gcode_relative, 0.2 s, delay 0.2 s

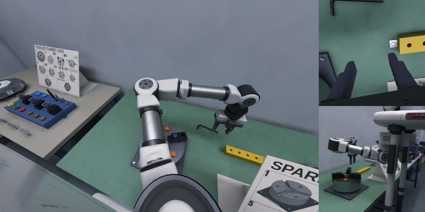R 643 -157 146, 0 0 -100, 10 -100 0, 52. Base. Camera 247 29 614, 67 25 -70, 35 -94 0

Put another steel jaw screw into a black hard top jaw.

G91 G1 X-3.2 Y-55.9 Z-7.9 A-0.3 B0.0 C1.7 S52.2
